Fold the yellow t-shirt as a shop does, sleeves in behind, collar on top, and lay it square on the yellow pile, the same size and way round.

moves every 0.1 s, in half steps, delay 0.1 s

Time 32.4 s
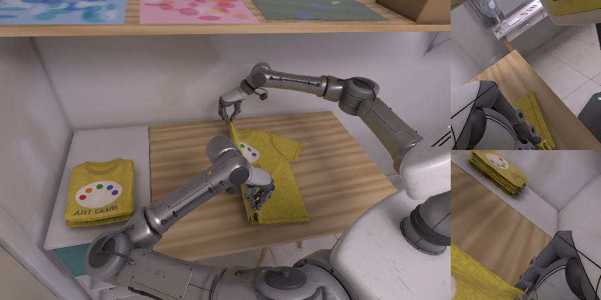C544 R513671471497600503402498481000t516538635i523555636m505553636r489551632e617612438 L536671368504600494402502481000t517460634i527448635m509448636r489449632e451651312

R469526491t504533485 L469526491t504470486
R470524493t504534485 L469526491t504470486
R470524493t504534485e456512489 L470526493t504470486
R469524491t504533485e452512486 L469524494t504470486e496512469
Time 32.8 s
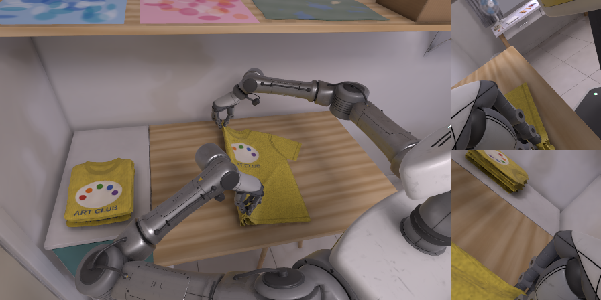C544 R507677470497600503402498481000t516538635i523555636m505553636r489551632e611616436 L529676366504600494402503481000t517460634i527448635m509448636r489449632e450653305

R468520493t504533485 L469522491t504470486
R469520491t504533485 L469520491t504470486
R469514491t504534485 L468516493t504470486
R469514491t504534485 L470516493t504470486
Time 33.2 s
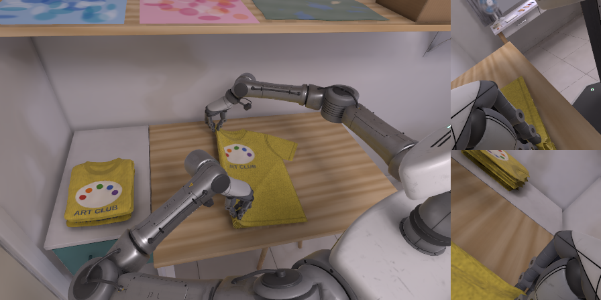C544 R500681469497600503402498481000t516538634i523555636m505553636r489551632e603618434 L522681365504600494402503481000t517460634i527448635m509448636r489449632e449654298

R470514493t504533485 L470516493t504470486
R470514493t504533485 L470516493t504470486
R472514494t504533485 L470514493t504470486
R482508494t504534485 L479508494t504470486
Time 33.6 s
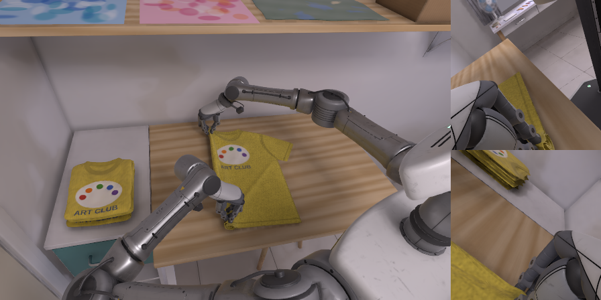C544 R493685468497600503402498481000t516538634i523555636m505553636r489551632e595621431 L516685364504600494402503481000t517460634i527448635m509448636r489449632e447654292

Rt504534485 L492502497t504470486
Rt504533485 Lt504470486
Rt504533485 Lt504470486
R503498500t504533485 Lt504470486
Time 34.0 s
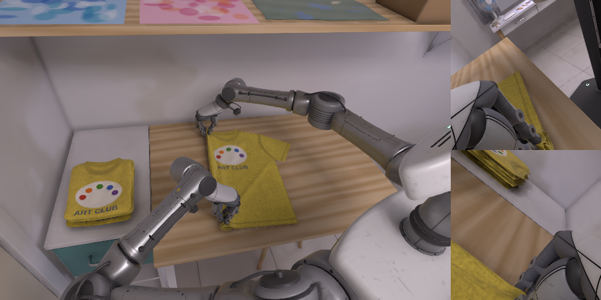C544 R491686467497600503402498481000t516538634i523555636m505553636r489551632e592622429 L514685363504600494402502481000t517460634i527448635m509448636r489449632e447654290

Rt504534485 Lt504470486
Rt504534485 L503498500t504470486
Rt504533485 L504498501t504470486
Rt504533485 Lt504470486
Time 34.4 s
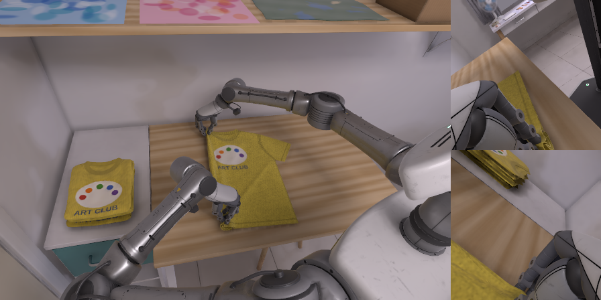C544 R491686467497600503402498481000t516538635i523555636m505553636r489551632e591622429 L514685363504600494402502481000t517460634i527448635m509448636r489449632e447654290

Rt504533485 Lt504470486
Rt504533485 Lt504470486
Rt504533485 Lt504470486
Rt503530488i498485493m501491495r500502500 L501498498t503473488i494514493m497508495r500498500
R502498497t501513495i501501499m502506499r499511501 L498500499t500491496i498498500m499494499r500492500
R500500497t498490499i503520500m502519500r500528501 L495502496t497514500i500480501m499476500r499471502
R497500498t496478500i503528501m500529500r500530500 L494502498t496525501i499471500m500472501r500471501
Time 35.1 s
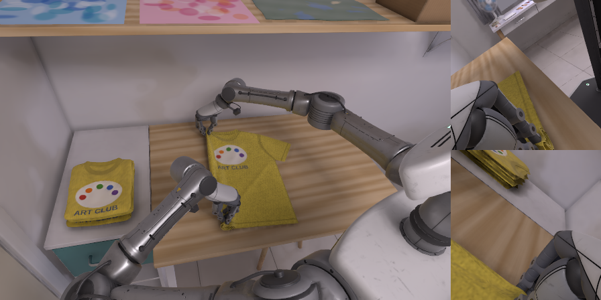C544 R491686467497600503402498481001t517539634i521556636m506554636r489554632e591622429 L514685363504600494402502481000t517458633i527446636m507446636r489446631e447654290

R495500496t496473501i501522500m500525500 L492500497t495527501i500473499m499479499r500481500
R494498495t498485500i500513499 L492498497t498514500i498484499m499488499r500492498
R494498495t499496500i500504499r500503499 L492498497r500496499
R494496495t500501500m500501500 L492498497i499499500
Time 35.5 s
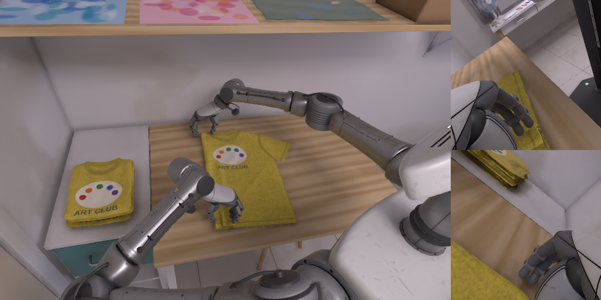C544 R489686467497600503402498482050t513516634i525582636m506584636r489584632e589623428 L512686363504600494402502481049t513483634i526417635m506419635r489419632e447653289

R494498495 L492498497
R494496495 L491498498
R494494495 L493496500
R494490498 L494494498
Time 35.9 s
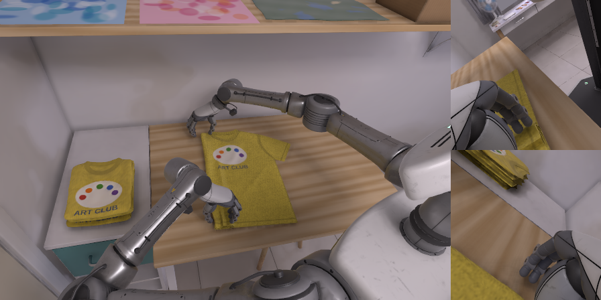C544 R487686466497600503402498481051t513517634i525584635m507585635r489585631e586623426 L510686363504600494402502481051t513483634i525416635m506416635r489416632e446653287

R495488496 L494488498
R495482496 L494484498
R498476496 L497476498
R502464497 L501466498
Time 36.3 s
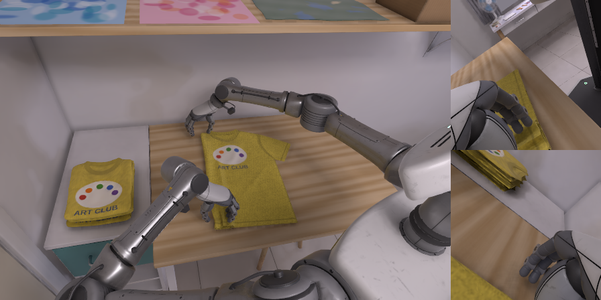C544 R485684466497600503402498481051t513517634i525584635m507585635r489585631e584622425 L508684362504600494402502481051t513483634i525416635m506416635r489416632e446651287

R510456497 L507456500
R516448499e508468509 L514448501
R526446502500500500500 L523446503
R535444504 L534446505
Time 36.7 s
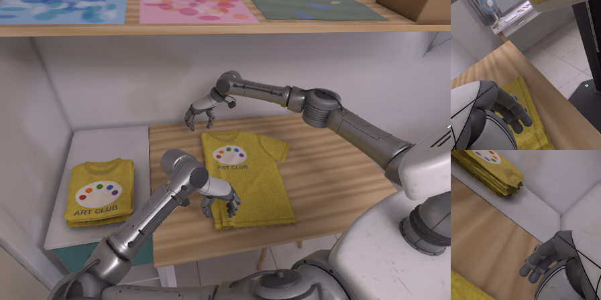C544 R486677466497600503402498481051t513517634i525584635m507585635r489585631e586617427 L509676362503600494402502481051t513483634i525416635m506416635r489416632e444647289

R536458502 L534460505
R522476501 L520478503
R508492499 L507492500
hold
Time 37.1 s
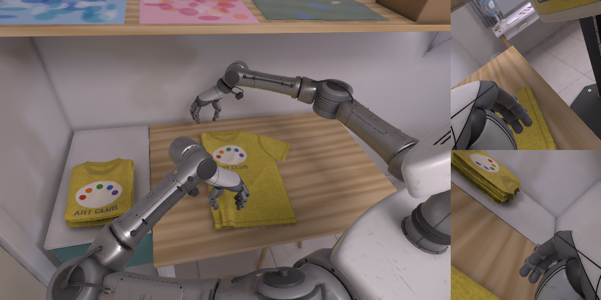C544 R492668467497600503402498482051t513517634i525584635m507585635r489585631e594612431 L514668363503600494402502481051t513483634i525416635m506416635r489416632e444643294

hold
R504498498
hold
R507498498
